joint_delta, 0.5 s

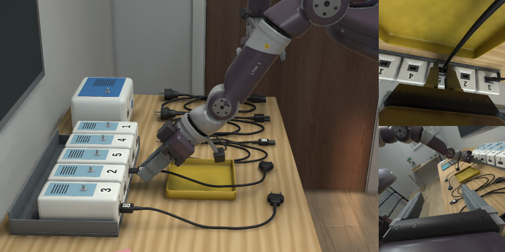R joints 71 46 52 82 -135 -81 -162, 255 -273 178, 44 89 -14, 82 -46 -33, 94. L joints -22 75 27 45 -10 -12 8, 647 -57 39, 64 -29 -71, 42 91 0, 19. Torso joints 807. Camera 1000 988 622, -36 -84 -40, -92 39 1

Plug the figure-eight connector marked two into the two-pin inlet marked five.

L501485517512510481489482
